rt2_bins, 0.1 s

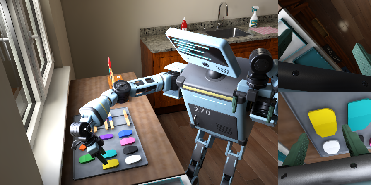R 598 -333 65, -32 25 -91, -62 -78 1, 62. L 353 239 385, 0 0 -100, 0 100 0, 110. Base. Camera 1191 403 903, -68 -56 -47, -61 79 -6

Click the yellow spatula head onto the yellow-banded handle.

0 127 129 126 128 128 128 112 128 128 128 128 128 128 0 128 128 128
